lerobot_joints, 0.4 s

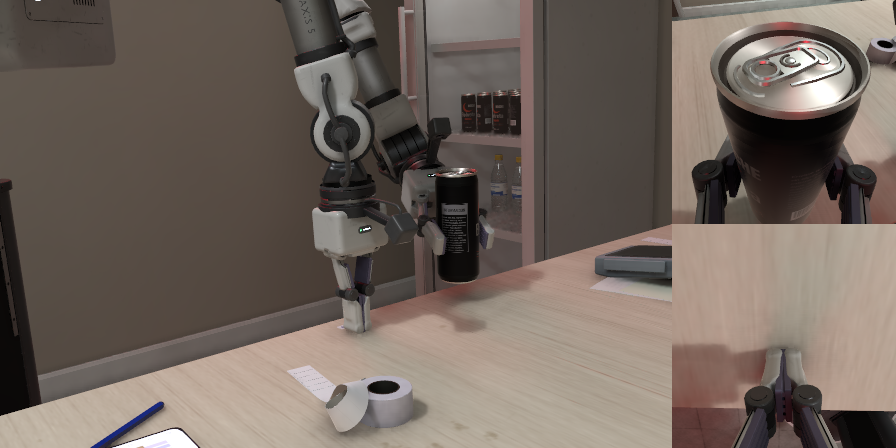R joints 99 -11 85 3 -13 49, 549 -173 14, 2 -1 -100, -66 -75 0, 0. L joints 85 -14 60 117 -53 23, 668 -73 84, 38 -84 -38, -91 -41 0, 50. Torso joints 773. Camera 706 -996 311, -20 96 -21, 98 19 -6
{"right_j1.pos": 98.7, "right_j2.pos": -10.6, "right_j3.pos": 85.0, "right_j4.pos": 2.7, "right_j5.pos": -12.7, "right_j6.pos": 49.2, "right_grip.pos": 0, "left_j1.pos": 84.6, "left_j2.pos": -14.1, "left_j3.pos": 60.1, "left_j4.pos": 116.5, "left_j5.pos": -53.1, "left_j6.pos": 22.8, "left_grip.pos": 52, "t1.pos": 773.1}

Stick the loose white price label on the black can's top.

{"right_j1.pos": 97.2, "right_j2.pos": -11.2, "right_j3.pos": 84.7, "right_j4.pos": 3.0, "right_j5.pos": -11.9, "right_j6.pos": 49.5, "right_grip.pos": 0, "left_j1.pos": 84.9, "left_j2.pos": -14.2, "left_j3.pos": 60.4, "left_j4.pos": 116.5, "left_j5.pos": -53.2, "left_j6.pos": 22.9, "left_grip.pos": 44, "t1.pos": 771.8}
